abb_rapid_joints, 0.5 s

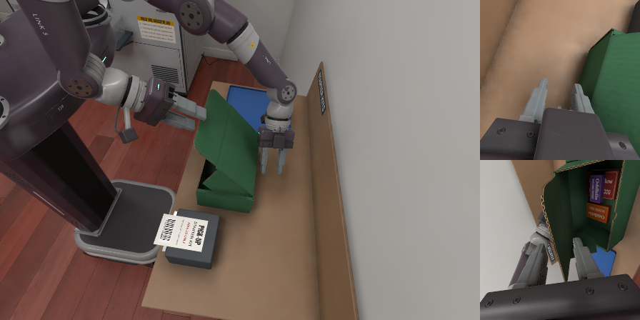R joints -35 2 59 119 17 -58 -81, 401 -21 257, 80 26 -54, -56 -1 -83, 42. L joints -7 83 9 40 -135 -47 76, 617 2 80, 9 -54 -84, -98 -18 1, 40. Torso joints 821. Base. Camera 520 -401 656, 0 58 -81, 98 14 10
T_ROB_R: MoveAbsJ [-34.6,2.1,59.0,119.4,16.8,-57.9,-80.5], vmax, fine, tool0;
T_ROB_R: g_MoveTo 41.8;
T_ROB_L: MoveAbsJ [-7.2,83.0,9.0,40.1,-134.7,-47.4,76.3], vmax, fine, tool0;
T_ROB_L: g_MoveTo 39.8;
Set_torso [821.0];
Set_base [0.0,0.0,0.0];

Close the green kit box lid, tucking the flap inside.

T_ROB_R: MoveAbsJ [-32.9,7.4,59.2,113.1,15.1,-57.2,-80.9], vmax, fine, tool0;
T_ROB_L: MoveAbsJ [-7.2,81.4,10.6,41.8,-133.5,-46.1,74.6], vmax, fine, tool0;
Set_base [-0.1,-0.1,0.0];
